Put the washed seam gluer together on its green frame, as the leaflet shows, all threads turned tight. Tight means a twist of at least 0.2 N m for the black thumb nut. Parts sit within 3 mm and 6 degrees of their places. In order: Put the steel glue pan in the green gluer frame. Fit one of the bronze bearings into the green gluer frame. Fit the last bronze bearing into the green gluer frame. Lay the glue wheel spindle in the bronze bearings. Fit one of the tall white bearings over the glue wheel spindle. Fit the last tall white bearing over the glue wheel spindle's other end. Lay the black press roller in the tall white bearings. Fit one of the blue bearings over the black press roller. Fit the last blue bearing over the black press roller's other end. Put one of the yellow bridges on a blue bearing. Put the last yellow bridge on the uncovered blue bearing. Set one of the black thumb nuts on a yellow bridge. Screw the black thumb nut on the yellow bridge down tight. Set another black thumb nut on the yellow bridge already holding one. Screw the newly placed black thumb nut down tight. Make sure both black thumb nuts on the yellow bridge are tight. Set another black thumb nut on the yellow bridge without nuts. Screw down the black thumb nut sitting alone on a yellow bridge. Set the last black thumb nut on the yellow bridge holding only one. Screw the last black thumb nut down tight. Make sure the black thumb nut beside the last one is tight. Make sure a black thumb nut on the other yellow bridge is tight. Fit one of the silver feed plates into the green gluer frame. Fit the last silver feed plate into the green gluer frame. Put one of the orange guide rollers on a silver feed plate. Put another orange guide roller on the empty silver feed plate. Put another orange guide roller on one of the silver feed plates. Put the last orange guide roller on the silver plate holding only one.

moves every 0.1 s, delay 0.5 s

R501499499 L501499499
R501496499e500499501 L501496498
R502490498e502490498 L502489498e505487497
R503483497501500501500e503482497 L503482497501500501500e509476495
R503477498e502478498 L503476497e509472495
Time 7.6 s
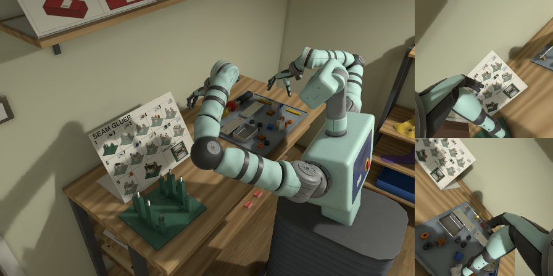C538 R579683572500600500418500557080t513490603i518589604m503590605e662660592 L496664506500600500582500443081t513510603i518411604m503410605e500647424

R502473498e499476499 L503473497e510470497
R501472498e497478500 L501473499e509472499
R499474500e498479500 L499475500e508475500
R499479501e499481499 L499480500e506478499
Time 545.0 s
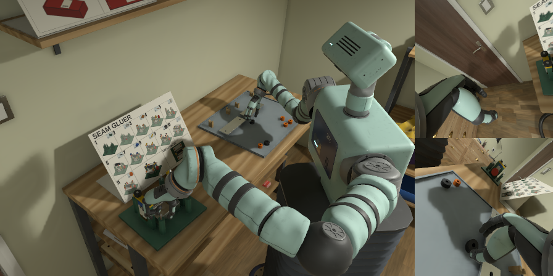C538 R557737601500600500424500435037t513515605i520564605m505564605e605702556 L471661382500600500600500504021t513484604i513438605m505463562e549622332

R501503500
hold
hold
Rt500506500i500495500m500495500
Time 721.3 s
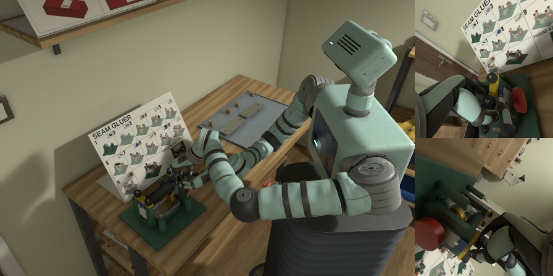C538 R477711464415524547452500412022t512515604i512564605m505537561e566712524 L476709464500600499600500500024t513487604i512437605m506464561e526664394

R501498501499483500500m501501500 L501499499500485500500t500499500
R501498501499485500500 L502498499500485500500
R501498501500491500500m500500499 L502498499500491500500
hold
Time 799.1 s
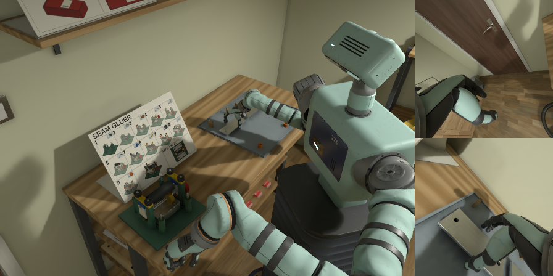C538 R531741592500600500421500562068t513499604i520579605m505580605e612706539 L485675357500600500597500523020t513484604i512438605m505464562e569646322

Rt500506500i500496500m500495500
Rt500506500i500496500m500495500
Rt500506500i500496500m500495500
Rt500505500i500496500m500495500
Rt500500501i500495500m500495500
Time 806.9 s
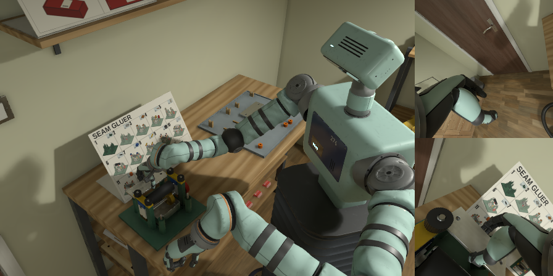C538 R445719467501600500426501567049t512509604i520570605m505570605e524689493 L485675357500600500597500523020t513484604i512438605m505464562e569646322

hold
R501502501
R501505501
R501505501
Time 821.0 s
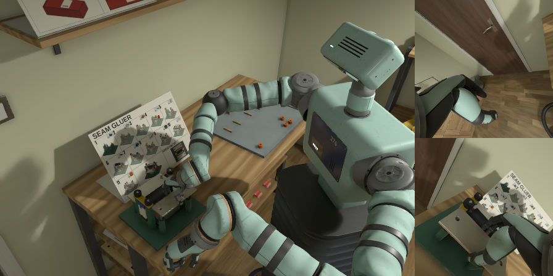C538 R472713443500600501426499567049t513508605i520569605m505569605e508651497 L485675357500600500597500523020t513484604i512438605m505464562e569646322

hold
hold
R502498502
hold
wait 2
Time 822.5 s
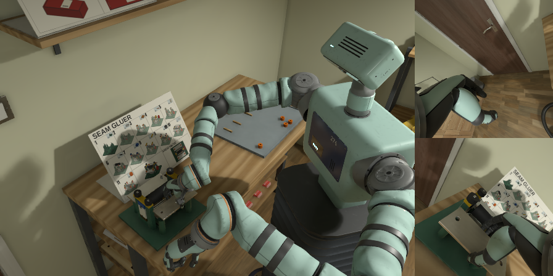C538 R472716443500600500426500567049t513508605i520569605m505569605e508654497 L485675357500600500597500523020t513484604i512438605m505464562e569646322

R501502501
R501503501500500500500
R501503501
R501501501
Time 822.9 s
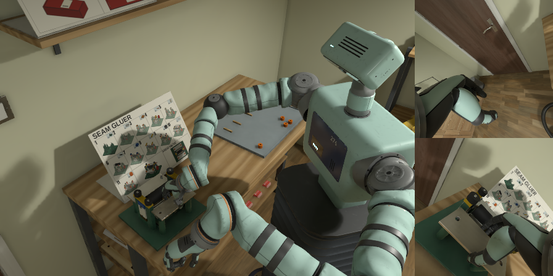C538 R470718444500600500426500567049t513508605i520569605m505569605e508655498 L485675357500600500597500523020t513484604i512438605m505464562e569646322

hold
hold
hold
R501501501
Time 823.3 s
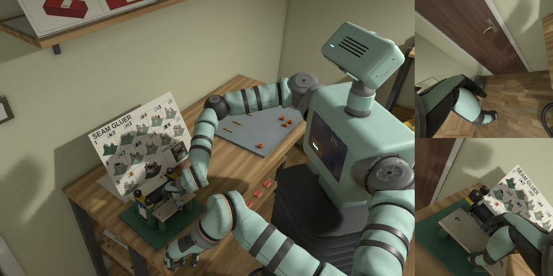C538 R470720444500600500426501567049t513508605i520569605m505569605e509657498 L485675357500600500597500523020t513484604i512438605m505464562e569646322

R501504501
R501505501
R501505501
R501504501
R501503501t500515499i500493500m500494500
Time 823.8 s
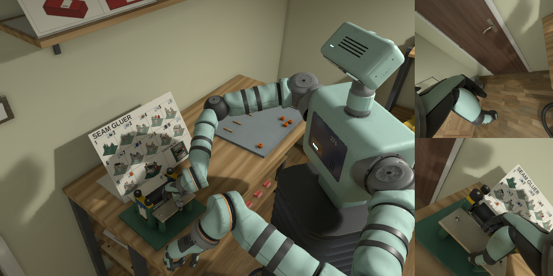C538 R471721444500600500426501567049t513508605i520569605m505569605e509657498 L485675357500600500597500523020t513484604i512438605m505464562e569646322

R501501501500500501500t500505500i500498500m500498500
R501500501501500501500t500499500i500501500m500501500
R501499501502500502500t500499500i500501500
R502499501502500503500t500498500i500502500m500502500
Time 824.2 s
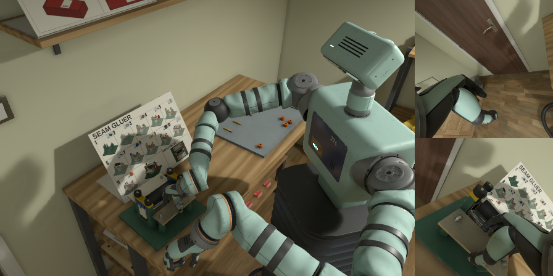C538 R471723444500600500426501567049t513508605i520569605m505569605e509659497 L485675357500600500597500523020t513484604i512438605m505464562e569646322

R502499500503500503500t500498500i500502500m500503500
R502498500503500503500t500496500i500504500m500504500
Rt500498500i500504500
Rm500502500
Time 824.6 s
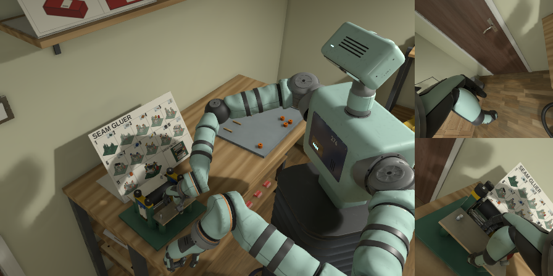C538 R471724444498600502426497567052t512506605i520571605m505570605e509659496 L485675357500600500597500523020t513484604i512438605m505464562e569646322

hold
hold
R501499500e504515501
Rm501501500e511535505
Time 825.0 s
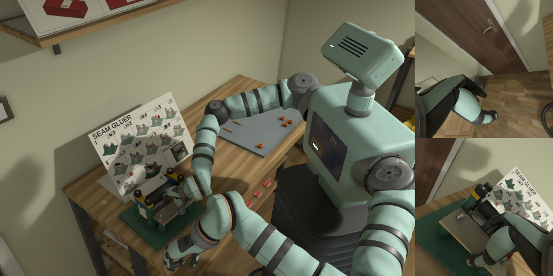C538 R471724444494600505426492567059t512503605i520574605m505574605e509659494 L485675357500600500597500523020t513484604i512438605m505464562e569646322

Re517546504
R501499502500500501500e522548500
Re526547494
Re528543489
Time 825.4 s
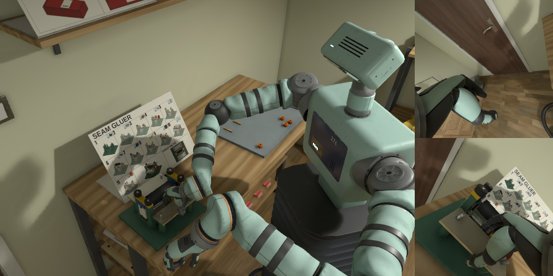C538 R471724443494600505426492567060t512503605i520575605m505575605e510662495 L485675357500600500597500523020t513484604i512438605m505464562e569646322

Re528537485
R501499502e528530482
Re527524480
Re525519479
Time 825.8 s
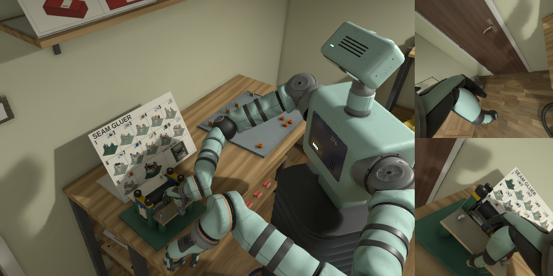C538 R471724443495600505426493566060t512503605i520576605m506575605e516677496 L485675357500600500597500523020t513484604i512438605m505464562e569646322

Re523515478
Re522511478
Re515506484
hold
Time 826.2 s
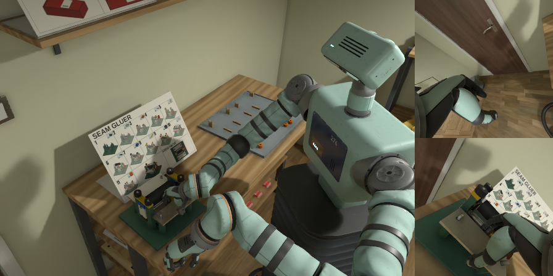C538 R471724443495600505426493567060t512503605i520576605m506575605e532696487 L485675357500600500597500523020t513484604i512438605m505464562e569645322

R501499502
R501499502
hold
R501496501
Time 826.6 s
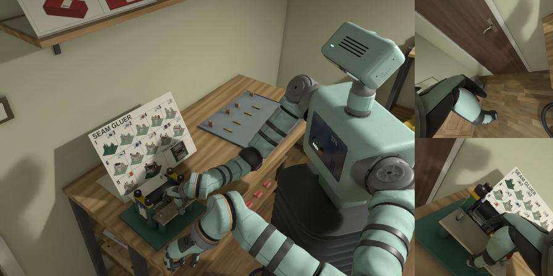C538 R471724443494600505426492566060t512503605i520576605m506575605e541701479 L485675357500600500597500523020t513484604i512438605m505464562e569646322

R501489501e495496500
R501481501t500503500i500496500m500496500e492494500
R501471502t500509500i500490500m500490500e490491498
R500463504t500511500i500488500m500488500e489490497
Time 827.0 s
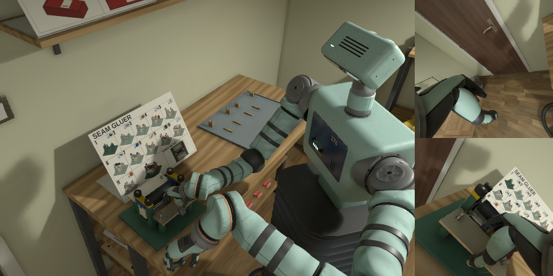C538 R471724444494600505426492566060t512503605i520576605m506575605e541701479 L485675357500600500597500523020t513484604i512438605m505464562e569646322

R500457512500498500500t500510500i500495500m500495500e492492497
R500460523500495500500t500503500i500496500m500496500
R499474538500493499500t500503500
R498489550500491499500t500501500
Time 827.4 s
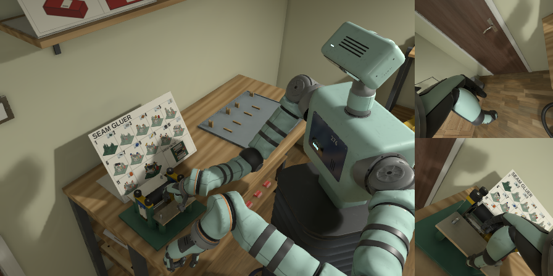C538 R471717444494600505426492566053t512506605i520571605m506571605e539699479 L485675357500600500597500523020t513484604i512438605m505464562e569646322

R498496554500489500500t500500499e497510550
R499498555500489500500t500501500e498507555
R501499554500489499500e502504556
R504501553500489499500e508502558
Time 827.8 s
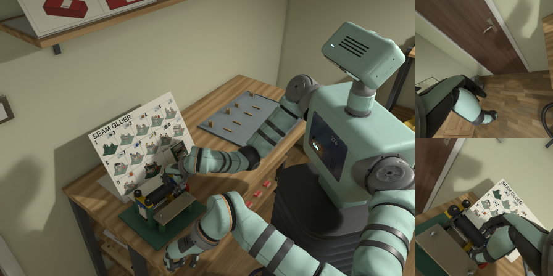C538 R471702451494600504422492562038t512514605i520564605m506564605e537698479 L485675357500600500597500523020t513484604i512438605m505464562e569646322

R511503552500488499500t500501500e515501559
R518505549500488499500e524500558
R524507546499488499500e532499556
R530508543500488499500
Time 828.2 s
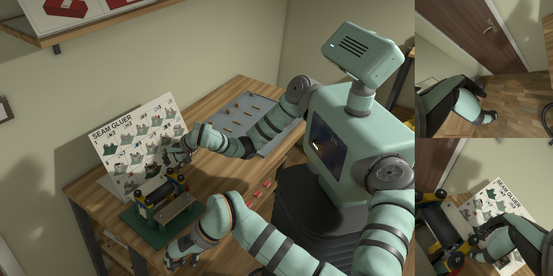C538 R470701477494600503412493547035t513515605i520563605m506563605e537703505 L485675357500600500597500523020t513484604i512438605m505464562e569646322

R535510539500488499500
R538511534500488499500
R540512531500488499500
R542513528500489498500
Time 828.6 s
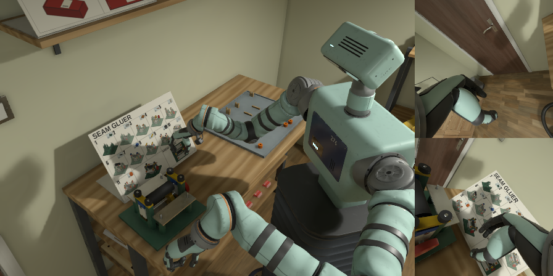C538 R475703496495600502405494532034t513516605i520563605m506563605e544703525 L485675357500600500597500523020t513484604i512438605m505464562e569646322

R544513526500489498500
R545514524500489499500
R546514524500490499500e566490503
R546514524501490499500e565487497
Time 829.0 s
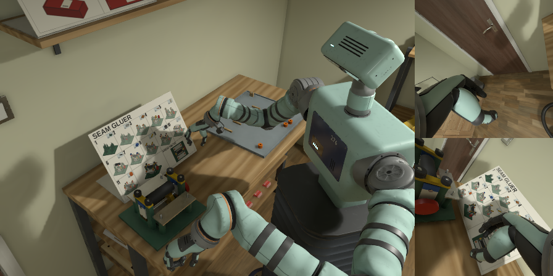C538 R491708513495600501401495513034t513516605i520563605m506563605e565702546 L485675357500600500597500523020t513484604i512438605m505464562e569646322

R545514523501489499500e562482494
R545514523500489499500e558477491
R546514524500489499500e554475488
R545514524501489499500e548473487
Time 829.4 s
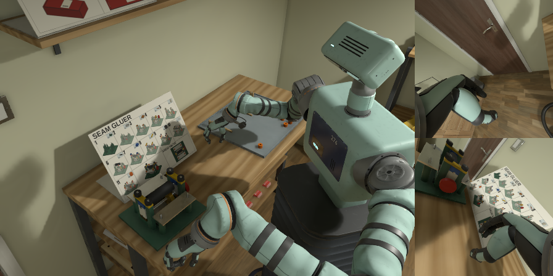C538 R513715526497600499400497494034t513516605i520563605m506563605e601697556 L485675357500600500597500523020t513484604i512438605m505464562e569646322

R545514524501489499500e541472487
R545513523501490499500e535473486
R542512522501490499500e527487480
R537512520501491499500e517504473
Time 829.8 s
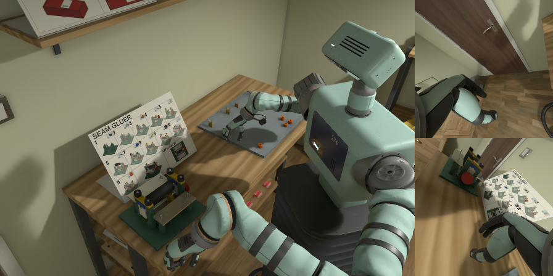C538 R533722537498600499403498477034t513516605i520563605m506563605e628687552 L485675357500600500597500523020t513484604i512438605m505464562e569646322

R530512515500492499500e509513473
R522512510500494499500e504510482
R511512505e500507491
R504510502e498506496
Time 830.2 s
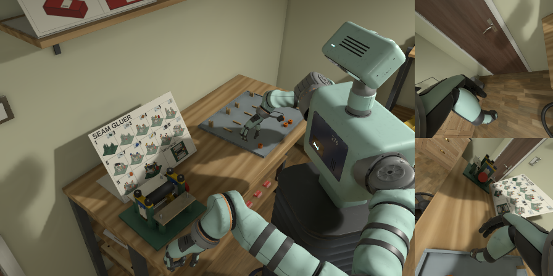C538 R552728547499600500407499462034t513516605i520563605m506563605e644677544 L485675357500600500597500523020t513484604i512438605m505464562e569646322

R501505501
R500501500
hold
hold
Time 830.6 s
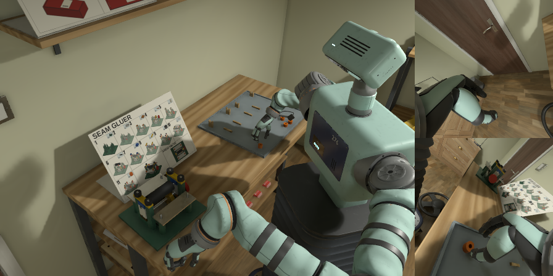C538 R562734552499600500411499455034t513516605i520563605m506563605e647682535 L485675357500600500597500523020t513484604i512438605m505464562e569646322

hold
hold
hold
R500499500
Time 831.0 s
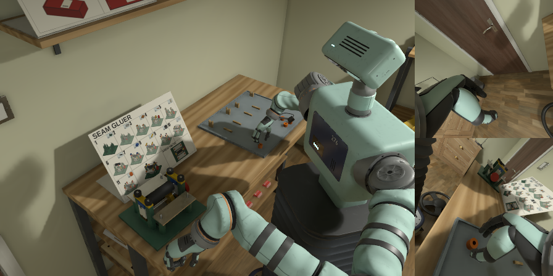C538 R562735552500600500411500455034t513516605i520563605m506563605e647683535 L485675357500600500597500523020t513484604i512438605m505464562e569646322

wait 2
R499503500
R497507500
R498510500
R499511500
R500509500
R501506499
R501503500
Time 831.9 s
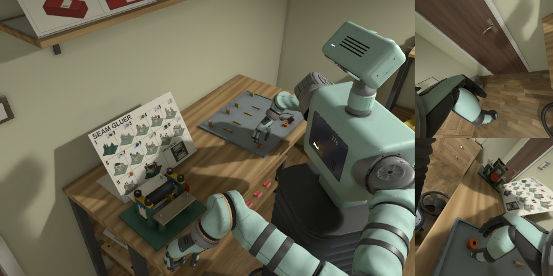C538 R562737552500600500411500455034t513516605i520563605m506563605e646684535 L485675357500600500597500523020t513484604i512438605m505464562e569646322

hold
hold
Rt500503500i500497500m500497500
Rt500505500i500495500m500495500
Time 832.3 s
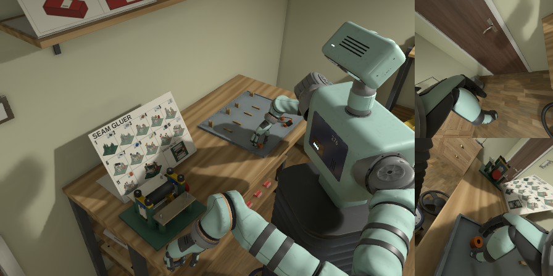C538 R561741552500600500411500455034t513516605i520563605m506563605e645686534 L485675357500600500597500523020t513484604i512438605m505464562e569646322

Rt500505500i500495500m500495500
Rt500505500i500495500m500495500
Rt500505500i500495500m500495500
Rt500505500i500495500m500495500
Rt500504500i500494500m500494500
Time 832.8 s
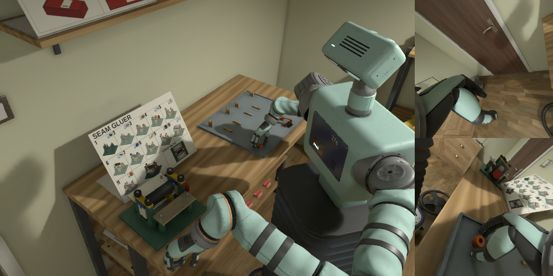C538 R561742552500600500411500455029t513518605i520560605m506560605e645686533 L485675357500600500597500523020t513484604i512438605m505464562e569646322

Rt500501500i500498500m500494500
Rt500502499m500499499
Rt501508498i499497499m499498499
Rt501514496i499495498m499497498
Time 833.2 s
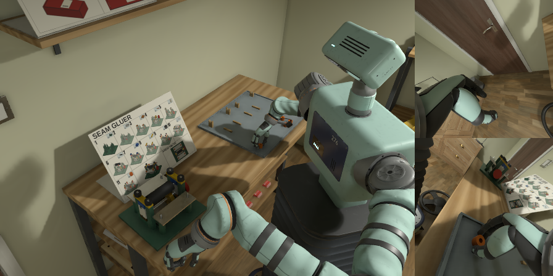C538 R561742552500600500411500455018t513524605i520554606m506554605e645686533 L485675357500600500597500523020t513484604i512438605m505464562e569646322

Rt501511497
Rt501510497i499494498m500495498
Ri499493498
Rt501510497
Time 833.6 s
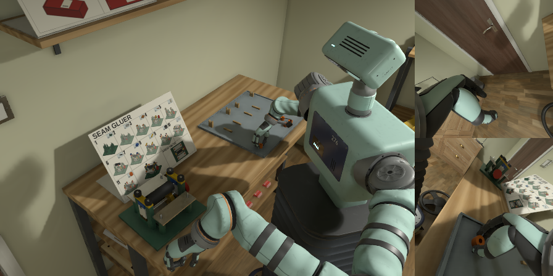C538 R561742552500600500411500455016t513524605i520553606m506552606e645686533 L485675357500600500597500523020t513484604i512438605m505464562e569646322

Rt501511497
hold
R501498500i498493498m500495498
R501491500t501512497
